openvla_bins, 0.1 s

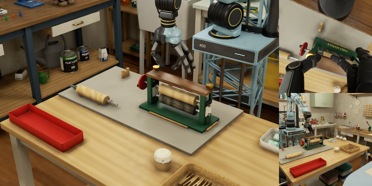R 120 -120 1775, 2 88 47, 92 16 -35, 29, tips 0 -26 174, 30 101 173, 0 27 177, -30 101 173. Base. Camera 936, -2 -88 -47

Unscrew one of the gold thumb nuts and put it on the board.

124 126 133 128 128 128 56 128 127 128 128 132 125 128 128 128 128 132 125 128 128 128
